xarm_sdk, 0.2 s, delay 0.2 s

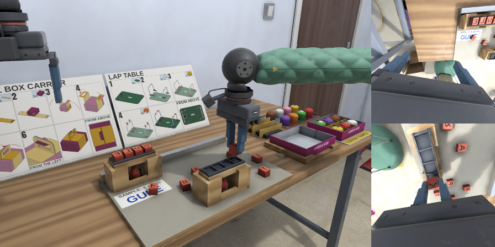R 697 -11 922, 0 0 -100, 96 28 0, 27. L 682 456 1096, 0 0 -100, 0 -100 0, 110. Camera 122 310 1227, 89 -28 -35, -30 -95 -1
right.set_servo_cartesian([697.2, -11.4, 921.8, -179.9, 0.2, 106.2])
right.set_gripper_position(206)
left.set_servo_cartesian([681.5, 456.0, 1096.0, 179.9, 0.1, 0.0])
left.set_gripper_position(850)

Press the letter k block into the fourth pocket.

right.set_servo_cartesian([697.6, -12.5, 920.4, -179.8, 0.2, 107.0])
right.set_gripper_position(3)
left.set_servo_cartesian([681.9, 455.5, 1096.0, 179.9, 0.2, 0.0])
